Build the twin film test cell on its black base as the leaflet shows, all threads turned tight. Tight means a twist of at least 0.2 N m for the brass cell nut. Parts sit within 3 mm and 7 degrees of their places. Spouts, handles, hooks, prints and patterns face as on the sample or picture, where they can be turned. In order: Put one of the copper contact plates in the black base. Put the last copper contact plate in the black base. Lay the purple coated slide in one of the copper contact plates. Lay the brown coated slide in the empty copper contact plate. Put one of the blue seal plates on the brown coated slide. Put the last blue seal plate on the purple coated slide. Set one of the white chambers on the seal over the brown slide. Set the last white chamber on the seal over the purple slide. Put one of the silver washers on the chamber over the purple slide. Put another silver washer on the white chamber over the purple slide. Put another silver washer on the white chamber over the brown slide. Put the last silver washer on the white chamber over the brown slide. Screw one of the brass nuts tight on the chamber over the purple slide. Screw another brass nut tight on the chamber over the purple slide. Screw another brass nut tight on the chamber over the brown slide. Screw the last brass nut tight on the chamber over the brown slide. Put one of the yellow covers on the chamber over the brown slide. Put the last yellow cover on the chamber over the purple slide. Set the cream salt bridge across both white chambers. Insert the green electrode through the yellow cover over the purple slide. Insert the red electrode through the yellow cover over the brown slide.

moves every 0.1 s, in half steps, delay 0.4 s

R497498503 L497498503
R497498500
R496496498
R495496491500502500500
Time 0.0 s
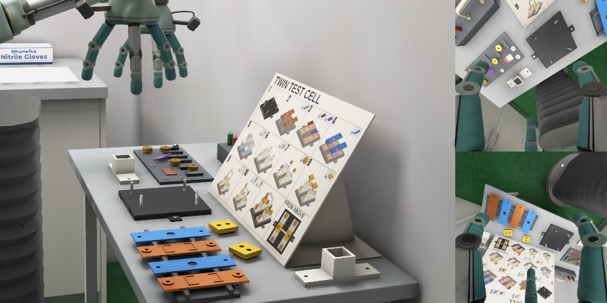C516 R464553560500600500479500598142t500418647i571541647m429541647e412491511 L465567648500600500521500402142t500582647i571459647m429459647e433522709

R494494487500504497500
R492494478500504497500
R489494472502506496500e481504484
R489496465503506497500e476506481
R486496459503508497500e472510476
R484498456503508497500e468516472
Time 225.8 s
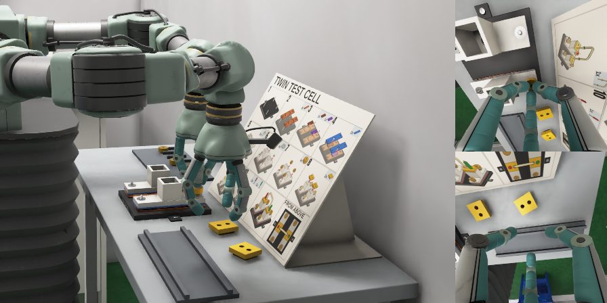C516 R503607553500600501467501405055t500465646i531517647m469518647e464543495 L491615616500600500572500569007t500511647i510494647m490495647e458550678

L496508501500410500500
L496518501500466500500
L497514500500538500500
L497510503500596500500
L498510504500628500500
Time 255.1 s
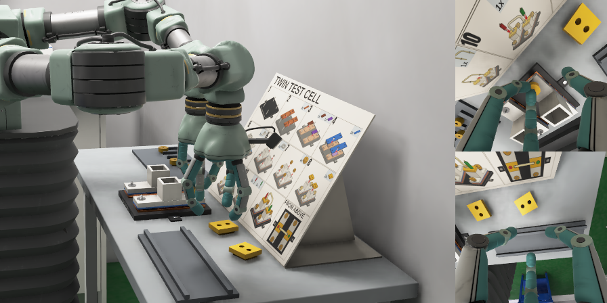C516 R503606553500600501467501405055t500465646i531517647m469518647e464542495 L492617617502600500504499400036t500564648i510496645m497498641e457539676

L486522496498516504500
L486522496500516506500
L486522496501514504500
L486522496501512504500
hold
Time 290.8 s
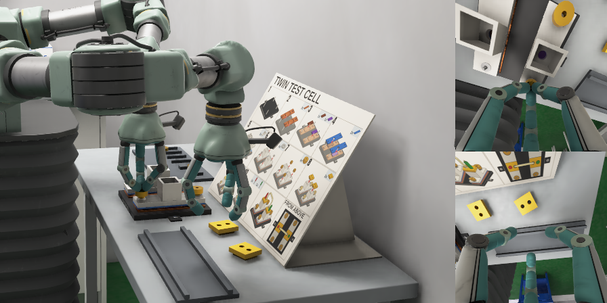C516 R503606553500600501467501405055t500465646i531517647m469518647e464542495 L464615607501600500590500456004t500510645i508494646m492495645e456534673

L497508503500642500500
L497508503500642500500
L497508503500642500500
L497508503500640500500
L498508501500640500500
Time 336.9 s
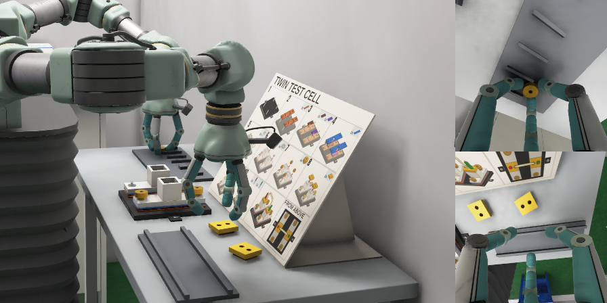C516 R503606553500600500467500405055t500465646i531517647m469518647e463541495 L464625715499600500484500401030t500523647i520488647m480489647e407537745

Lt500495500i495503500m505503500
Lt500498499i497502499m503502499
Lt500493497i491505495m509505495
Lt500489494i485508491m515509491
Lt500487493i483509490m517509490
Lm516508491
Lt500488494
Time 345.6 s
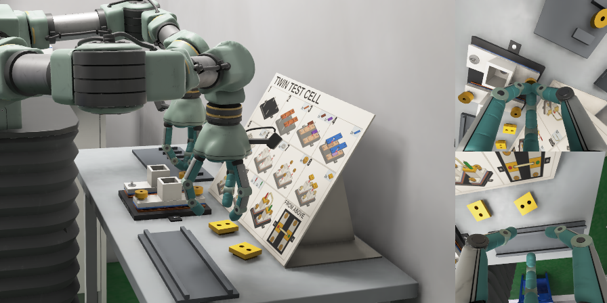C516 R503607553500600501467501405055t500465646i531517647m469518647e464541495 L484613638500600500519500598000t500509645i507497645m493496644e451543699

hold
hold
hold
L496506501
L496516501500508500500
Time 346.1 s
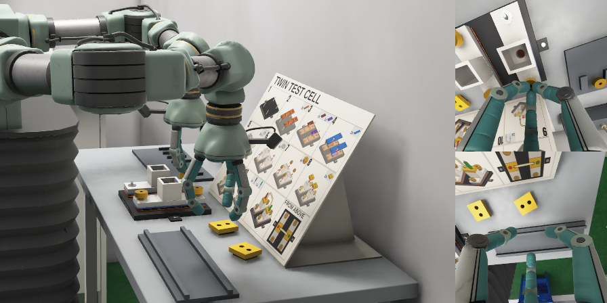C516 R503606553500600501467501405055t500465646i531517647m469518647e464541495 L484614638499600500449500586006t500511647i509495647m491495647e451548700

L496514501500546500500
L496508501500590500500m499499500
L496508501500618500500
L494508502500628500500m499497501
L495508504501630502500i502500501
L495508504501632502500i502500502m500496502
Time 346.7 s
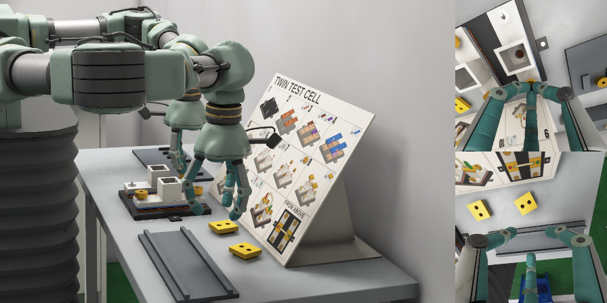C516 R503606553500600501467501405055t500465646i531517647m469518647e464541495 L484615638500600500457500590005t500511647i509495646m491496646e451549700

L495508504501632502500i503500502
L495508504500632500500m500495502
L495508504500630500500
L495508504500630500500i504501502
L495508504501630502500m499495502
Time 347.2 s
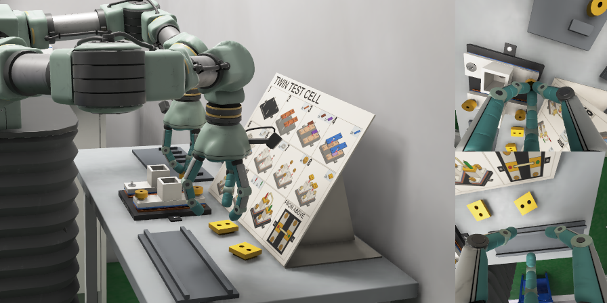C516 R503606553500600501467501405055t500465646i531517647m469518647e464541495 L484615638500600500551500586005t500511647i508494646m490497646e451543699

L495508504501632502500m499494502
L495508504502632499500i505501502
L495508504500632500500m499493502
L497508505500630500500i506500502
L497508505500630500500
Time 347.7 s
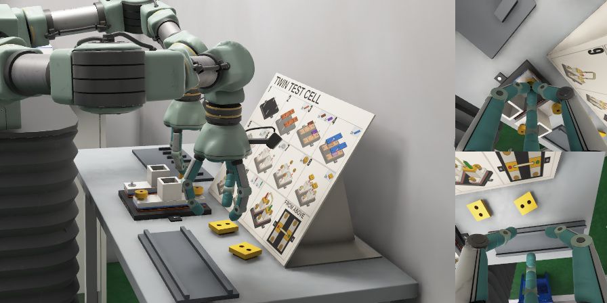C516 R503606553500600501467501405055t500465646i531517647m469518647e464541495 L484615638500600500600500500005t500511647i508494646m491496646e451538698

L497508505500630500500m499492502
L497508505500632500500i506500503
L498508504500632500500
L498508504500632500500i506499503m498491503
L498508504500630500500i507499503
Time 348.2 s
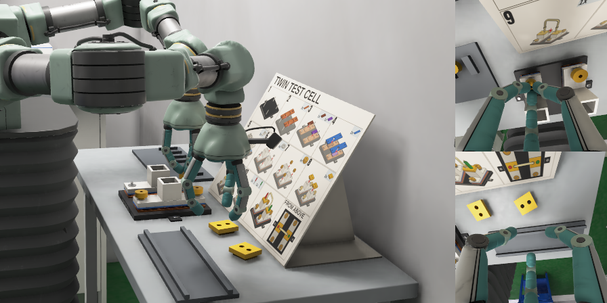C516 R503606553500600501467501405055t500465646i531517647m469518647e464541495 L484615637500600499550499413005t500511647i508495646m491496646e451534696

L497508503500630500500t500499499i507498503
L497508503500630500500m496495503
L497508503500632500500t500498499i507498503m495495503
L497508503500632500500i507498503m495496503
L497508503500624500500m494496503
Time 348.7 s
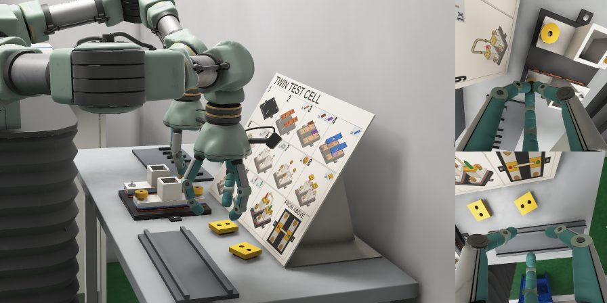C516 R503606553500600501467501405055t500465646i531517647m469518647e464541495 L484615638500600499450499413005t500512647i508496646m493493646e450531695

L497508503500586500500i508497503
Lm493497504
Li508497504
Lt500498499m492498504
hold
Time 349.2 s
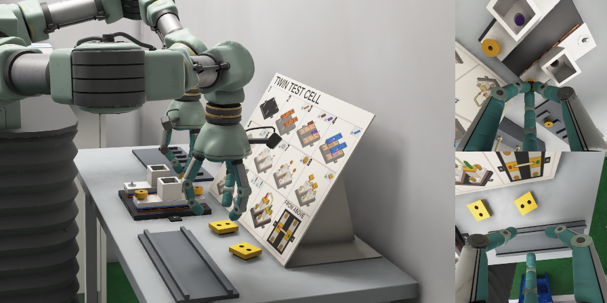C516 R503606553500600501467501405055t500465646i531517647m469518647e464541495 L484615638500600500400500497005t500512647i509495646m493493646e450529694

Lm491498504
L497500503t500497499
L497492503501492502500i507497503m491499503
L497492503500452500500t500499500
L497494500500404500500t500501501m498501500
L496496501500374500500t500502501i497500499m504502498
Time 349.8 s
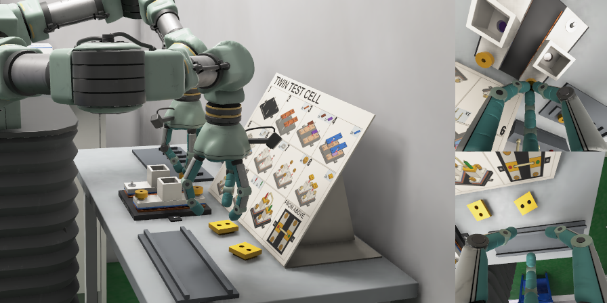C516 R503606553500600501467501405055t500465646i531517647m469518647e464541495 L484615638500600500401500515006t500511647i510495647m492493647e450528694

L496496501500364500500i494502498m506502498
L497496503500362500500i494502497m505502498
L497498503500362500500
L498498501500362500500
L497498500500362500500
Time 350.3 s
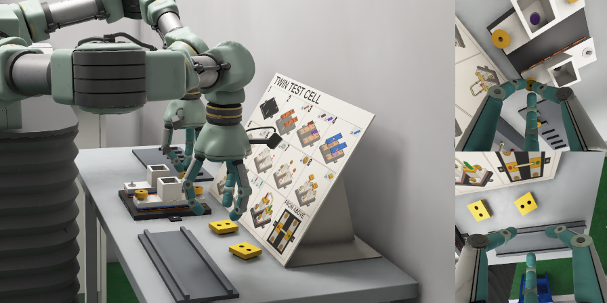C516 R503606553500600501467501405055t500465646i531517647m469518647e464541495 L484614638500600500415500447011t500511647i514493649m487494648e450529694

L497496500500360500500
L496498501502360499500
L497498503502362499500
L497498503500362500500
L497498503499362498500
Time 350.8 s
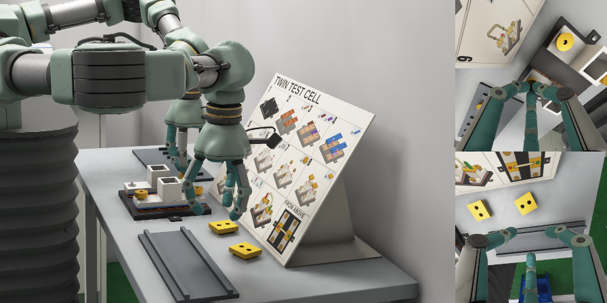C516 R503606553500600501467501405055t500465646i531517647m469518647e464541495 L484614638500600500499500400006t500511647i510494646m490495647e450531695

L496498501500362500500
L497498500500362500500
L497498500500362500500
L497498500500362500500
L497496500500362500500
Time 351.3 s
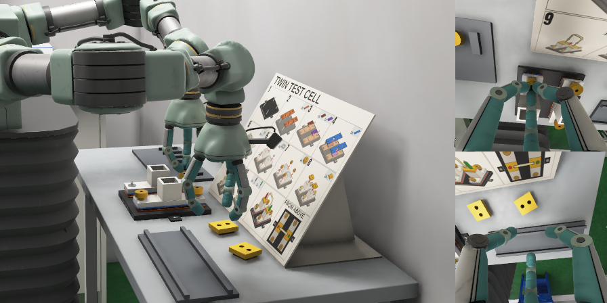C516 R503606553500600501467501405055t500465646i531517647m469518647e464541495 L484614638500600500594500465006t500511647i510494646m490495647e450534697

L496498501500360500500
L497498503500360500500
L497498503500362500500
L498498501500362500500
L498498501500362500500
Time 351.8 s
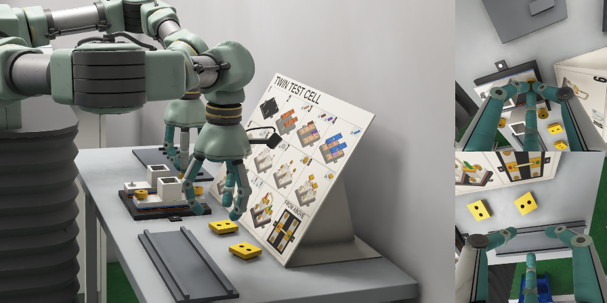C516 R503606553500600501467501405055t500465646i531517647m469518647e464541495 L484614638500600500580500560006t500511647i510494646m490495647e451538698

L497500500500370500500
L497508500500412500500
L496516501500466500500
L498512501500538500500
L496510501500594500500
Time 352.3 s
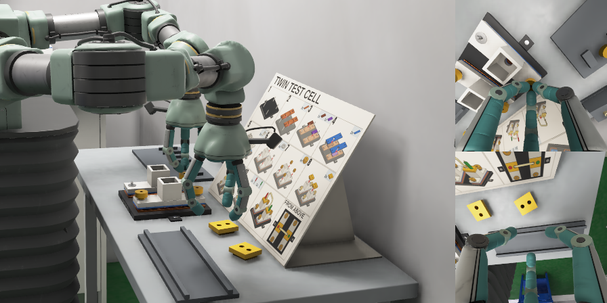C516 R503606553500600501467501405055t500465646i531517647m469518647e464541495 L484614638500600500482500598006t500511647i510494646m490495647e451543699

L496510501501628502500m499498501
L494510502501640502500i501500501
L495508504501642502500i502500502m499496502
L495508504500642500500
L495508504500642500500m498496502
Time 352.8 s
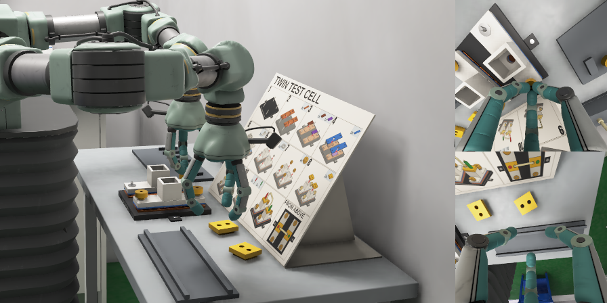C516 R503606553500600501467501405055t500465646i531517647m469518647e464541495 L484615638500600500501500600004t500511647i508494645m491497645e451544699

L495510504500642500500i503501502m498496502
L495510504500640500500i504501502m498495502
L495510504500640500500i505501503
L497510503502642499500m498495503
L497510503503642500500i506500503m497495503
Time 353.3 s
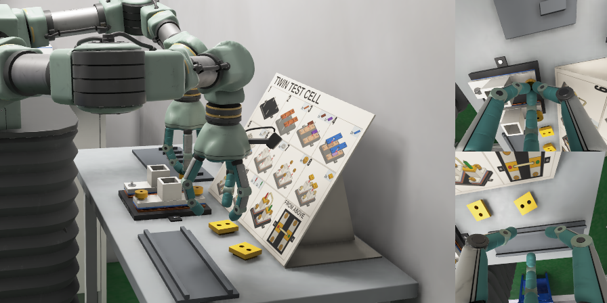C516 R503606553500600501467501405055t500465646i531517647m469518647e464541495 L484615638500600500585500553004t500511647i507494646m491496646e451539698

L497510503503642500500i507500503m497494503
L495510504501642502500
L495510504500642500500i508499503
L495510504500640500500m496493503
L498510504500640500500i508499503
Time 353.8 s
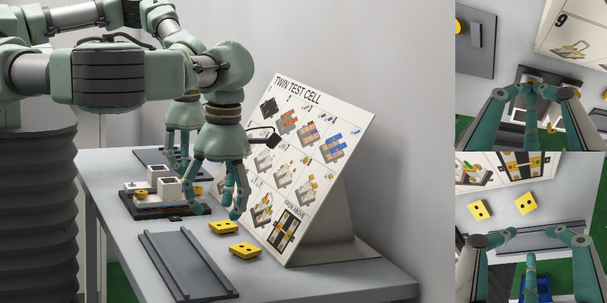C516 R503606553500600501467501405055t500465646i531517647m469518647e464541495 L484615638501600500585500447004t500511647i507495646m492496646e451535697

L498510504501642502500i509499503
L498510504500642500500i509499504m495492504
L498510504500642500500t500499499i509498504
L498510504500642500500m494492504
L497510503501642502500m494492504
